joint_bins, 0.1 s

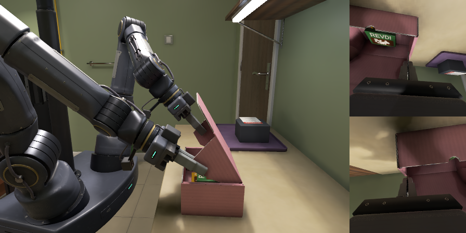R joints -23 4 -6 138 -138 24 129, 458 -138 109, 85 15 -51, -17 99 2, 2. L joints -48 16 -1 116 -63 56 96, 427 49 139, 65 15 -74, -24 97 -2, 2. Torso joints 326. Base. Camera 532 -602 341, -27 93 -24, 96 27 -1

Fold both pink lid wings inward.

128 128 128 128 128 128 128 7 127 128 128 128 127 129 130 33 128 128 128 128
